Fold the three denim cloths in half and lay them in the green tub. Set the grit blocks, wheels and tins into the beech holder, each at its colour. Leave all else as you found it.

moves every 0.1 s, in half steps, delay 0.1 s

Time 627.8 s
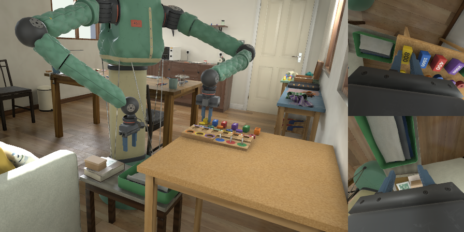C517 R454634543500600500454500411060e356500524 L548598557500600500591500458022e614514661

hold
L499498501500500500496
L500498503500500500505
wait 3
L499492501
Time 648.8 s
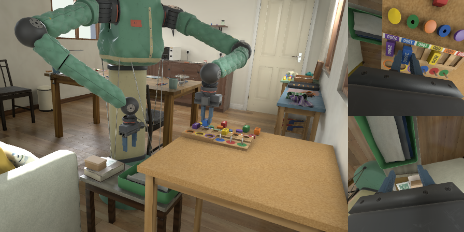C517 R453634543500600500454500411060e356500524 L542589520500600500589500455021e599512632

hold
L500500503
hold
hold
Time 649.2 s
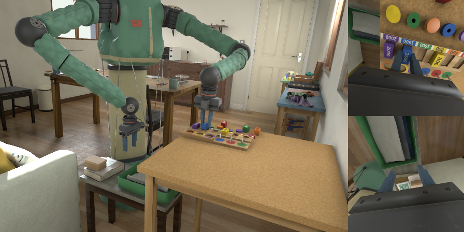C517 R453634543500600500454500411060e356500524 L542592520500600500589500454021e598513632

L501498501
hold
L501500501
L499502501
L499504501
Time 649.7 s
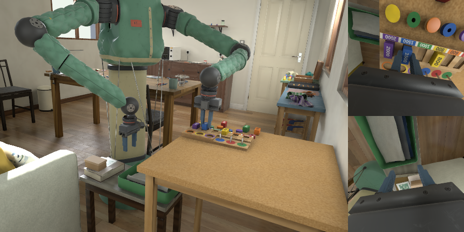C517 R453634543500600500454500411060e356500524 L542592520500600500589500454021e598514632

L500506503
L501506504
L501508504
L501510504
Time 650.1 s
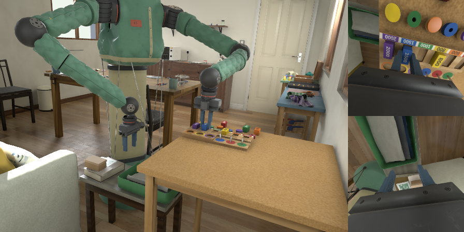C517 R453634543500600500454500411060e356500524 L542593519500600499589500454021e598514632

L500510503
hold
hold
hold
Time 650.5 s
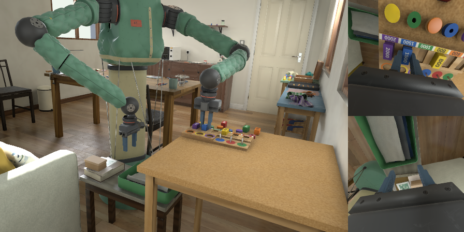C517 R453634543500600500454500411060e356500524 L542594520500600500589500454022e597515632

hold
L501500501
L501496501
L500494503
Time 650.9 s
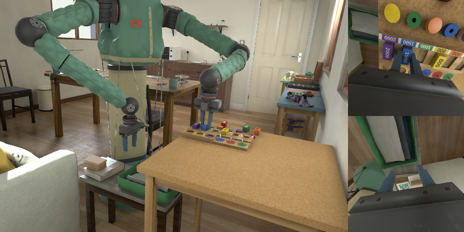C517 R453634543500600500454500411060e356500524 L542594520500600500589500454021e597515631

hold
L500494506
hold
L501498504
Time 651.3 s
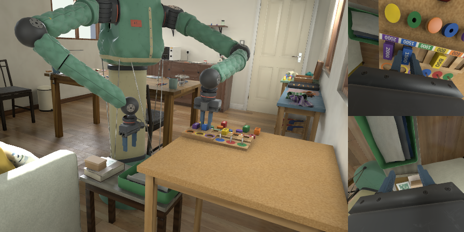C517 R453634543500600500454500411060e356500524 L542594520500600500589500454021e598514632

L500502503
L500502503
L500502503
hold
L500504503
hold
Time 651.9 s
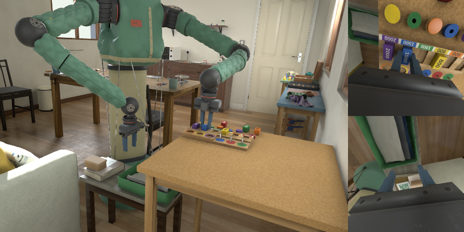C517 R453634543500600500454500411060e356500524 L542594520500600500589500454021e598515632

hold
L500500503
L500496503
L501494504
L501492504
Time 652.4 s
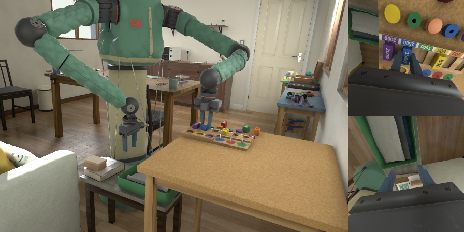C517 R453634543500600500454500411060e356500524 L542594520500600500589500454021e598515632

hold
L501494504
L501498504
hold
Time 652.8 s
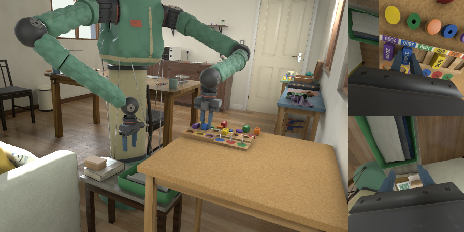C517 R453634543500600500454500411060e356500524 L542593520500600500589500454021e598514632

L500502503
L500502503
L500502503
hold
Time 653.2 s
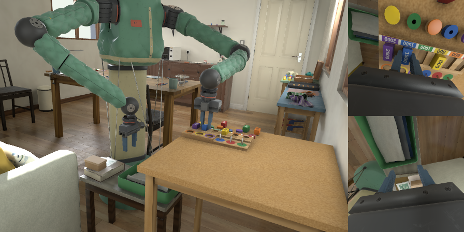C517 R453634543500600500454500411060e356500524 L542594520500600500589500454021e598515632

L500500503
L500500503e491500486
hold
hold
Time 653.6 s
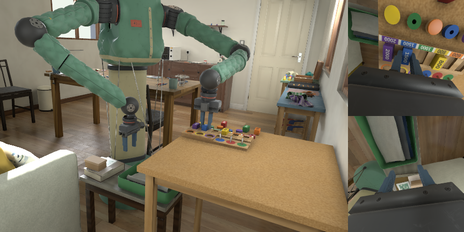C517 R453634543500600500454500411060e356500524 L542595520500600500589500454021e598515632

hold
L501500504500500500510
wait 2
L501498501
hold
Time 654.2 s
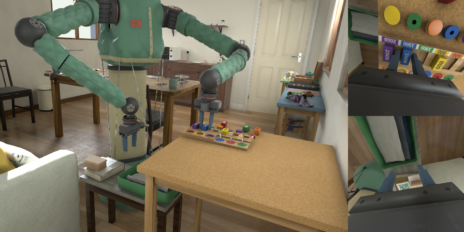C517 R453634543500600500454500411060e356500524 L542595521500600500589500454031e598514632

hold
hold
L500492503
L500486503
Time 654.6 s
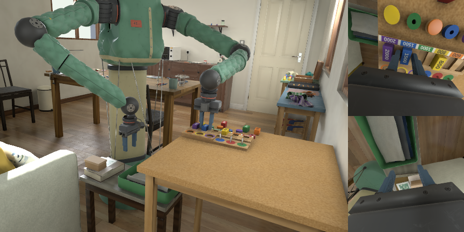C517 R453634543500600500454500411060e356500524 L542595520500600500589500454031e598514632

L500476503
L501468504
L509462508
L516462518500498500500
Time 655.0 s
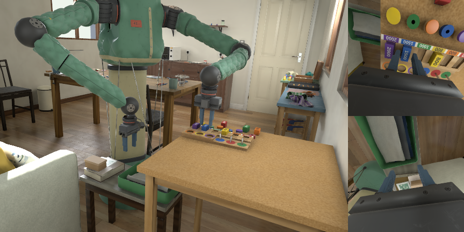C517 R453634543500600500454500411060e356500524 L542590521500600500589500454031e599513632

L527472530
L536484538500496500500
L538492541
L541496541500496500500e521496532
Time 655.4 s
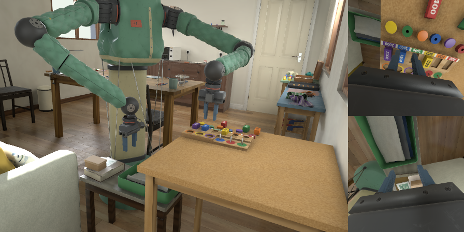C517 R453634543500600500454500411060e356500524 L548585526500600500590500456031e604510637

L538498541e520494531
L538498541500498500500
L538498541500496500500
L538498541
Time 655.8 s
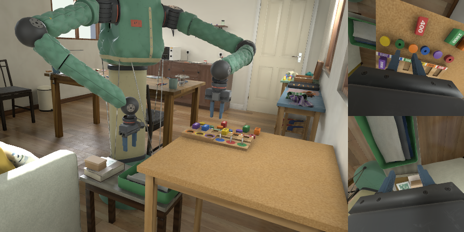C517 R453634543500600500454500411060e356500524 L556585534500600500591500458031e610509646

L538498541500496500500
L538500541
L537508539500498500500
L531518534500498500500
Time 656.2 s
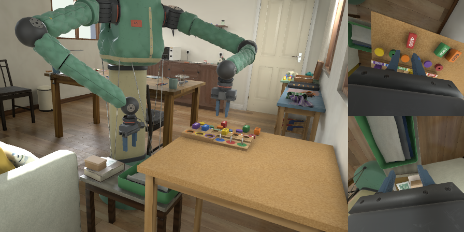C517 R454634543500600500454500411060e356500524 L564586542500600500592500460031e614508656

L521532524e501510510
L511540514500498500500
L503538506
L500532503
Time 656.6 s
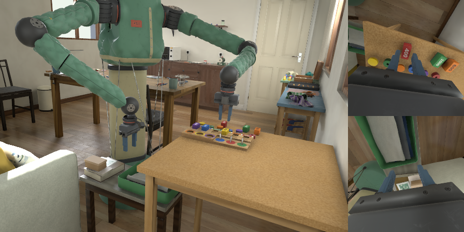C517 R454634543500600500454500411060e356500524 L568593546500600500592500461031e616509661

L499520501
L500514503
hold
hold
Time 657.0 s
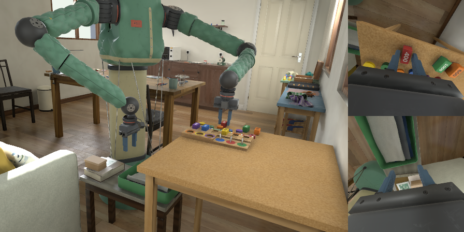C517 R454634543500600500454500411060e356500524 L568598546500600500592500461031e615512661

L499498501500500500496
hold
L499498501500500500496
hold
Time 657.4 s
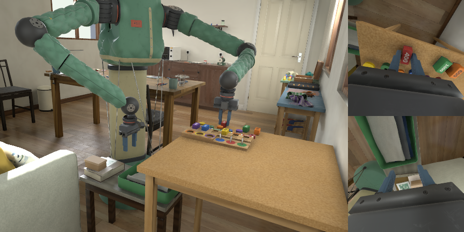C517 R454634543500600500454500411060e356500524 L568598546500600500592500461024e615512660

L500496503500500500496
hold
L500496503500500500496
hold
L500498500500500500496
L500498500500500500505
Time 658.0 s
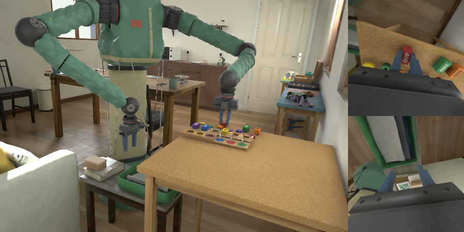C517 R454634543500600500454500411060e356500524 L568598547500600500592500461021e615512661

hold
hold
L500490503
L500484503
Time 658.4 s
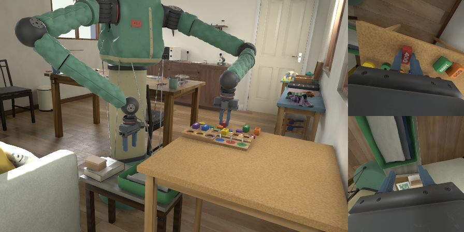C517 R454634543500600500454500411060e356500524 L568598546500600500592500461021e615512660

L500472503
L499462501
L500450494
L503448483
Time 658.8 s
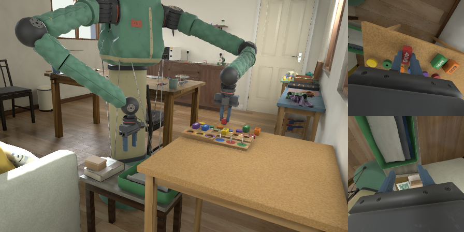C517 R454634543500600500454500411060e356500524 L568592546500600500592500461021e616510661

L510456467e491482463
L514474452500502500500
L517486443500504500500
L518492439499504499500
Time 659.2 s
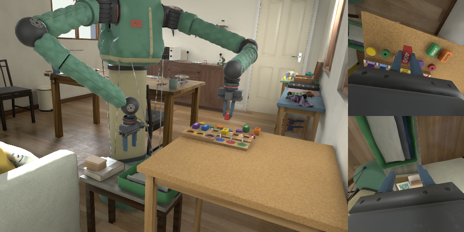C517 R454634543500600500454500411060e356500524 L571585538500600500592500460021e615506656

L517496441499504499500
L517496438
L519496438500504500500
L519496438e463496435
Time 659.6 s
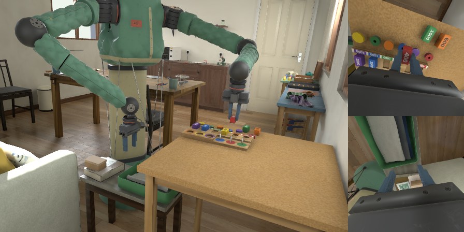C517 R454634543500600500454500411060e356500524 L574585525500600500591500458021e611507647

L518496439499504499500
L518496439
L518498439499504499500
L519496440
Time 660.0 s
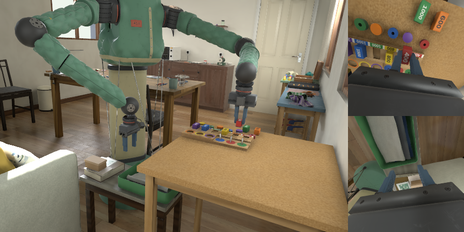C517 R453634543500600500454500411060e356500524 L578585512500600500590500456021e605505636

L518502445
L515510453
L510520467
L506528486
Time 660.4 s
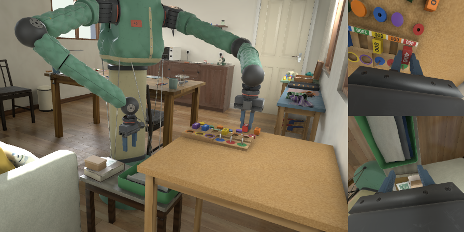C517 R453634543500600500454500411060e356500524 L582587501500600500589500455021e597506626

L503524497
L501514501
L500504503
hold
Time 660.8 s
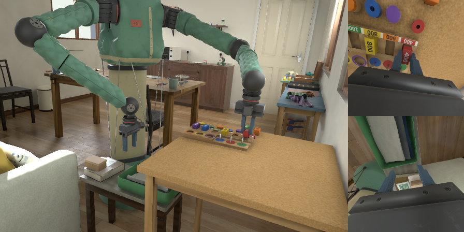C517 R453634543500600500454500411060e356500524 L582592499501600500589500455021e594508624

hold
L499500501
hold
L499502504
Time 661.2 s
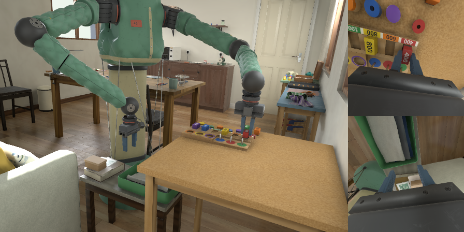C517 R453634543500600500454500411060e356500524 L582592499501600500589500455021e594508623

L500502503
L500504503
L500506503
L501506504
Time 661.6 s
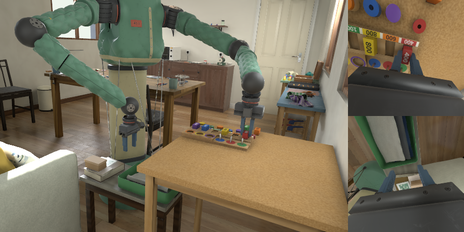C517 R453634543500600500454500411060e356500524 L582593499501600500589500455021e593509623

L500506503
L500504503e482502482
L500502503
hold
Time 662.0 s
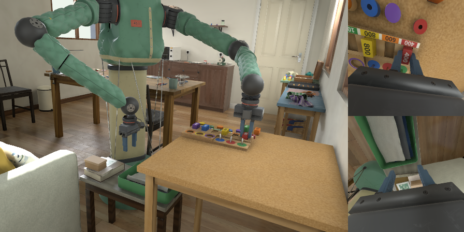C517 R453634543500600500454500411060e356500524 L582595499501600500589499455021e593510623

hold
L500500503499502501510
hold
L501500504500500500500
hold
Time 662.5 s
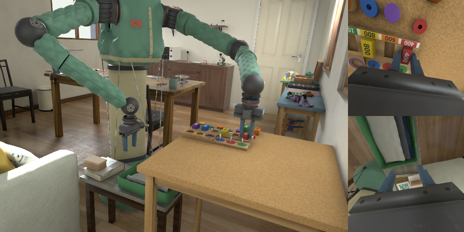C517 R453634543500600500454500411060e356500524 L582595499500600500589500454031e593509623

L500496503
hold
hold
hold
L500492503
